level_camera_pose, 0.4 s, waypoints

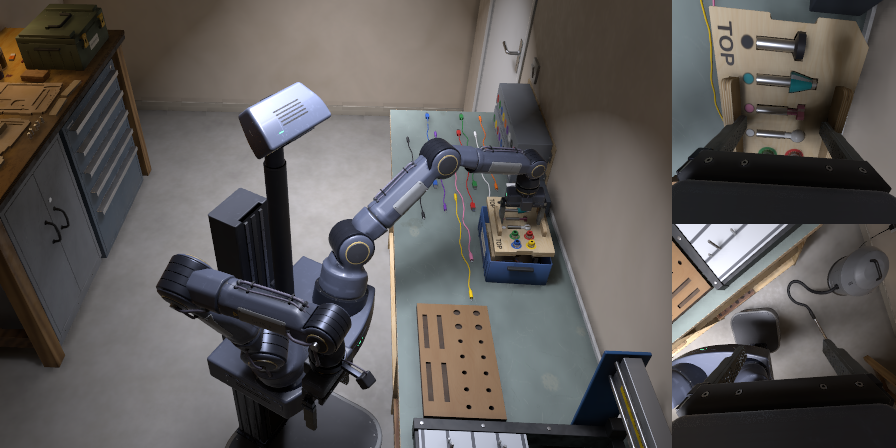R -17 1068 685, 0 100 0, -52 0 -85, 110. L 582 1278 1473, 5 100 3, 100 -4 -8, 105. Base. Camera 1426, 0 66 75, 100 0 0
R496767421500600500448500415110 L646819618505600503600496492105 B500500500

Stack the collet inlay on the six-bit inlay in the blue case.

L645819618505600503600495492108
